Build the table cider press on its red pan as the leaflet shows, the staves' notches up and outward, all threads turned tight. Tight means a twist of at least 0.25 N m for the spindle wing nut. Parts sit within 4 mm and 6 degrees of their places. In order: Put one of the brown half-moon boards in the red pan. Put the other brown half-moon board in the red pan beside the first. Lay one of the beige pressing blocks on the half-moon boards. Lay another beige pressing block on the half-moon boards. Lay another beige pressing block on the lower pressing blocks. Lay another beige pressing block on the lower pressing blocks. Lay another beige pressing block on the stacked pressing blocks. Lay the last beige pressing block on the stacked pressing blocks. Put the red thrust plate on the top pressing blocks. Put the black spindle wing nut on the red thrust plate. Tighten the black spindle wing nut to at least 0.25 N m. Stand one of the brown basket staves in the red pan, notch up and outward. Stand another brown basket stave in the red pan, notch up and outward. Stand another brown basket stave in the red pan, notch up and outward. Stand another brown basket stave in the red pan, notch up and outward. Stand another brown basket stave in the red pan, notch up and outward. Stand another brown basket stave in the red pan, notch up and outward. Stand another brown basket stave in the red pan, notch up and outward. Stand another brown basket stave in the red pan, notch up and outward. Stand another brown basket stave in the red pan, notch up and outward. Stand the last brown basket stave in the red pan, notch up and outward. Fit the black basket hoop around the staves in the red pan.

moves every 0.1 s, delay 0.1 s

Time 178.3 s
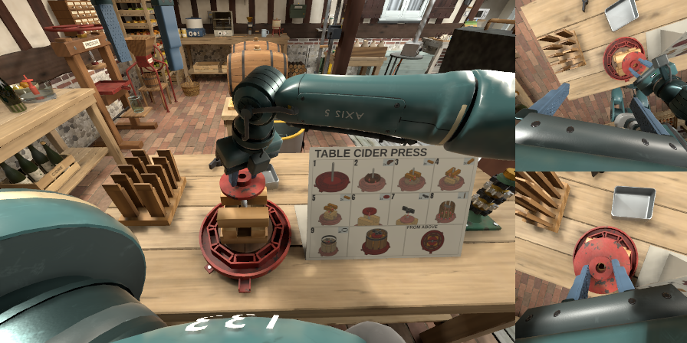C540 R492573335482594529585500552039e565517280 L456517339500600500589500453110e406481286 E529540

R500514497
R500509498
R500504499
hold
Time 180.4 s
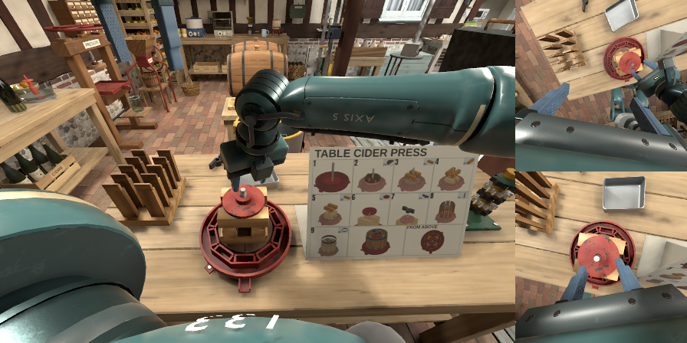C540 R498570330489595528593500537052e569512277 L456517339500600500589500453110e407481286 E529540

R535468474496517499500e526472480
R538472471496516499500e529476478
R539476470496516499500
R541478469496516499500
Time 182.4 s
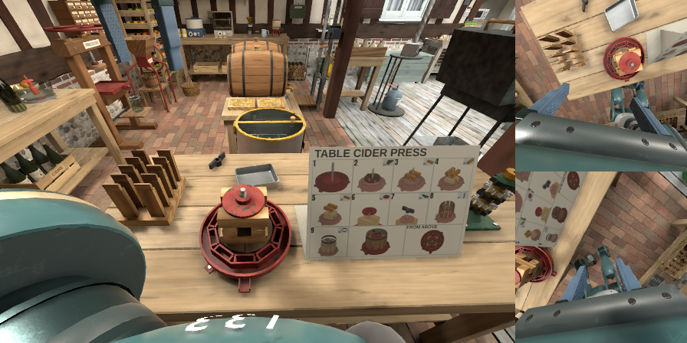C540 R583540262502600502567501426052e625508204 L456517339500600500589500453110e406481286 E529540

R514503488498513501500
R506503495498508501500
R502502499499504500500
R501501500
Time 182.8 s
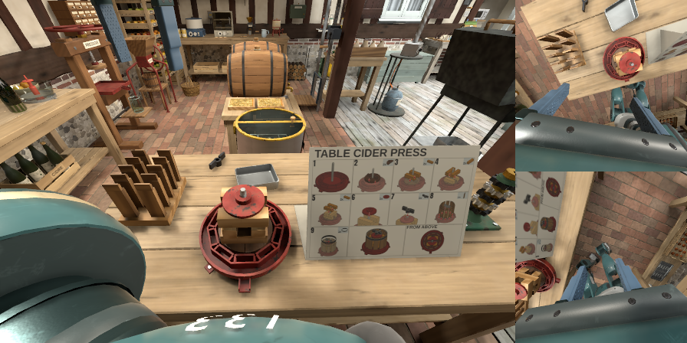C540 R587541259500600500556500417052e626512200 L456517339500600500589500453110e406481286 E529540

R500500500500500500500
hold
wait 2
L500500501501500499500
L499499502502500498500
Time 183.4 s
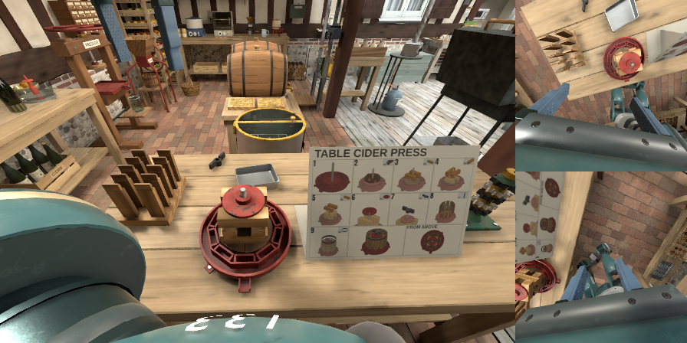C540 R587541259500600500556500417052e626512200 L456517339500600501588500453110e406481286 E529540

L499499503503499498500
L499499504504499497500
L499498505506499496500
L499497507507499495500
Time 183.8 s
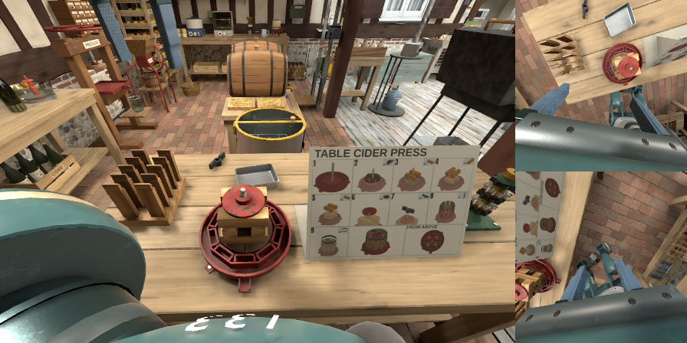C540 R587541259500600500556500417052e626512200 L455517341505600507589499454110e403483285 E529540

L499496508508499495500e492504493
L499496508508499494500e491505492
L499494509509499493500e489508492
L499493511511499492500e487510493
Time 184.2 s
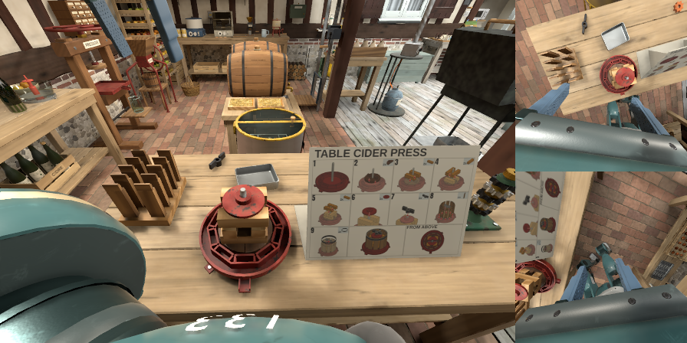C540 R587541259500600500556500417052e626512200 L455515344513597519590496456110e399486282 E529540

L499492511512499491500e486511493
L500491511512500491500e486513493
L500488512513500490500e486514493
L501486512515500489500e485516493
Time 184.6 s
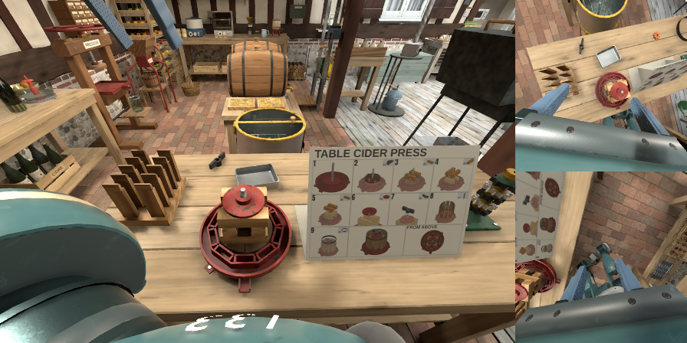C540 R587541259500600500556500417052e626512200 L455511349526589537589493455110e394491279 E529540

L502483512516500488500e485518493
L503481511516500488500e486519495
L504478510517501487500e486520496
L505475509518502486500e485523497
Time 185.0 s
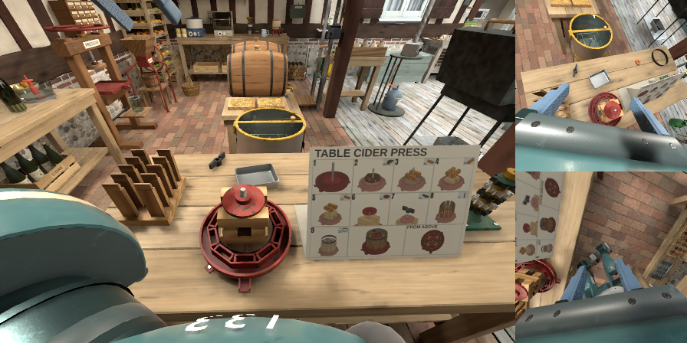C540 R587541259500600500556500417052e626511200 L456503354541572556587488452110e387499276 E529540

L506475507519504487500e486525499
L509481505521508490500e487528502
L513495504521514498500e489530508
L517515503519518507500e493527513
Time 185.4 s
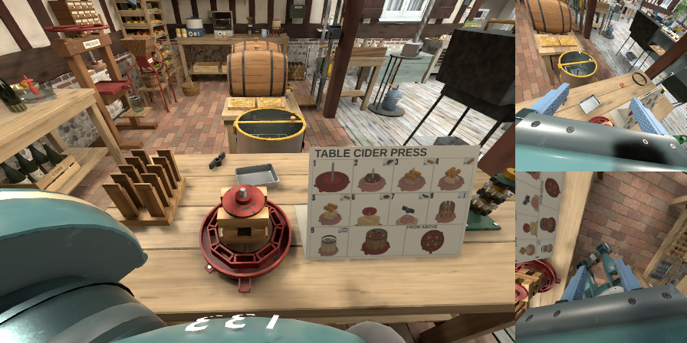C540 R587541259500600500556500417052e626512200 L460495357557547567578493438110e382511278 E529540

R500500500 L520531503516520514500e495524515
L522539500514520517500e498521516
L524543498514521518500e500519516
L529540498516521514500e500517513
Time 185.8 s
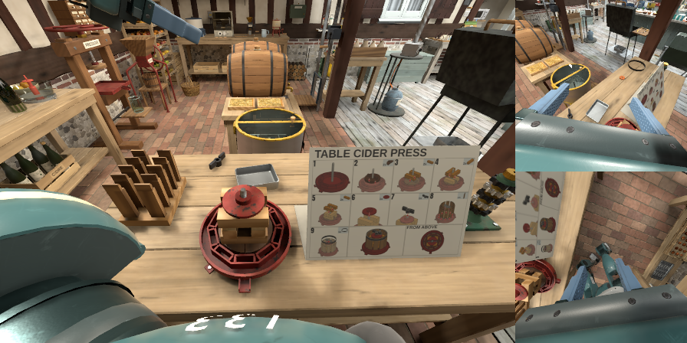C540 R587541259500600500556500417052e626512200 L470511357566547559554525420110e381520284 E529540

L529522501516514502500e501509507
L521497504512503489500
L512477505508497480500
L506467503505496475500e497494487
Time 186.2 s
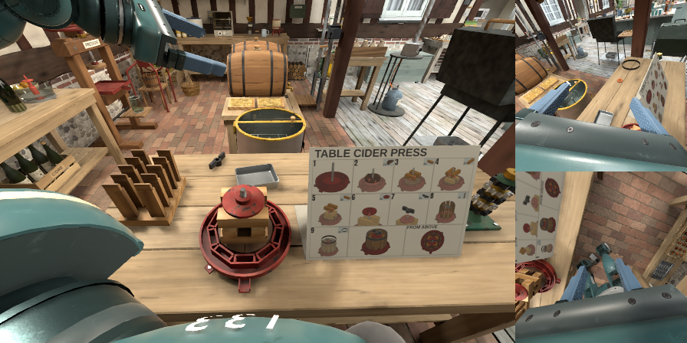C540 R587541259500600500556500417052e626512200 L479512358575528560550536421110e380523285 E529540

L503464500503497473500e497492485
L501463495503500472500e498492485
L500462490504503472500e498493485
L499463484504506473500e497493485
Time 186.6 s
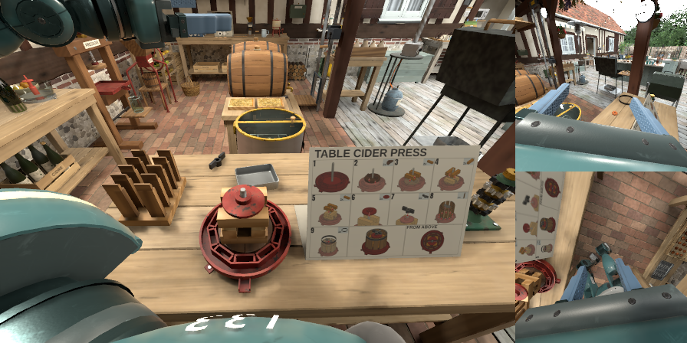C540 R587541259500600500556500417052e626512200 L480497356579493561561517423110e379519278 E529540

L498465478503510474500e498494485
L495466472503513474500e498495484
L494469466504516476500e499495484
L491470461506518478500e499497485
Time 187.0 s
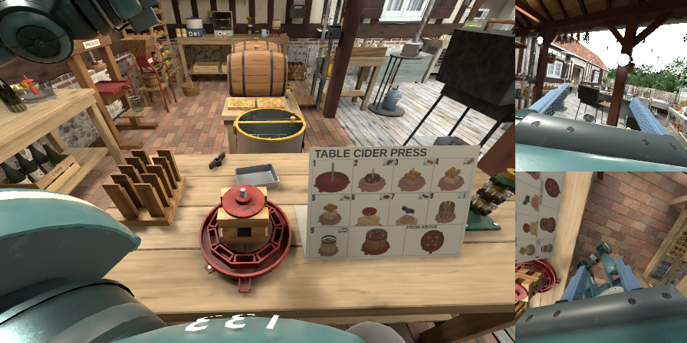C540 R587541259500600500556500417052e626512200 L478482345580460545549500413110e379517271 E529540

L488471452515519483500e498502487
L486473448532512492500e496512494
L488480454547499501500e495521504
L491487465555486505500e497525513
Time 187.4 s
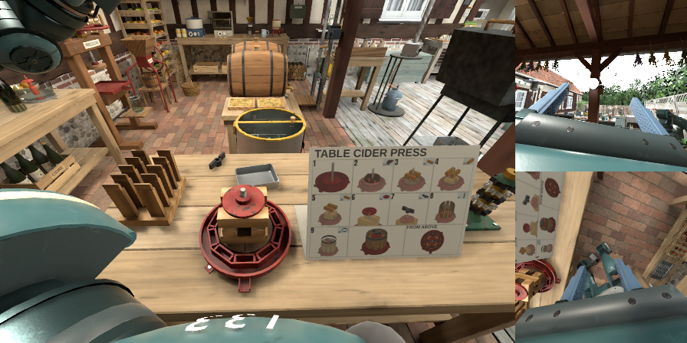C540 R587541259500600500556500417052e626512200 L473472324579440510535532412110e377521268 E529540

L495493475558479505500e497526517
L497497480558477504500e499524519
L499501486557477503500e501521521
L501503490557476503500e503518522
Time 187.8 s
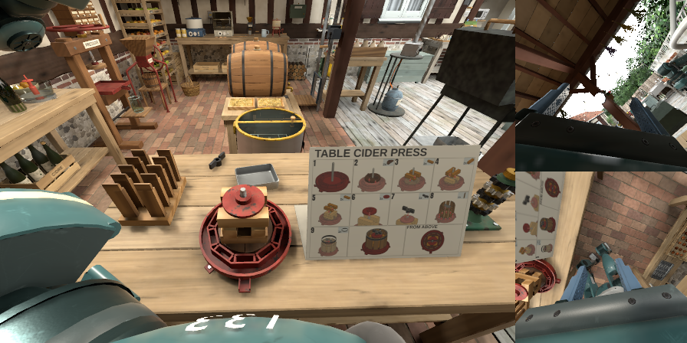C540 R587541259500600500556500417052e626512200 L472470315584448487550585481110e377531276 E529540

L503504495557476502500e504514522
L504504499556477501500e505512523
L506504504556477501500e506510524
L507503508555477501500e507506524
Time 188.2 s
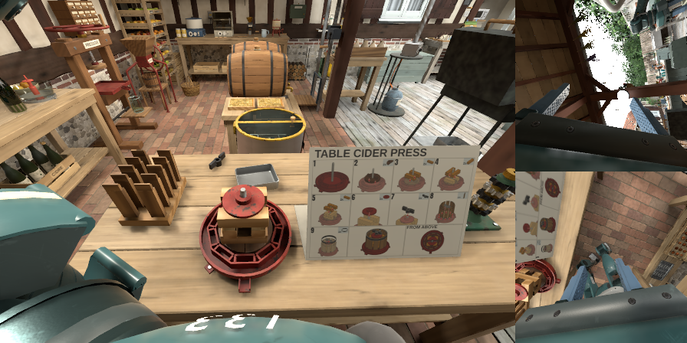C540 R587541259500600500556500417052e626512200 L473472315592465480539565566110e379537285 E529540

L507501512554478501500e507503522
L506498515554478502500e508499521
L505495517554478503500e509496521
L504493518554480505500
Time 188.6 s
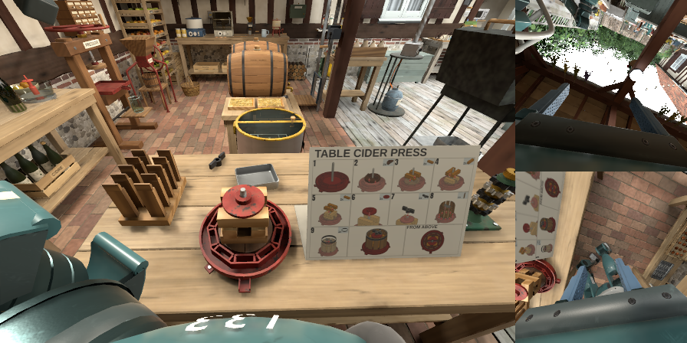C540 R587541259500600500556500417052e626512200 L476471321598481490509493599110e383536295 E529540

L503492518555482508500
L500493518555484513500
L496495519555487518500e516483520
L492496520551489522500
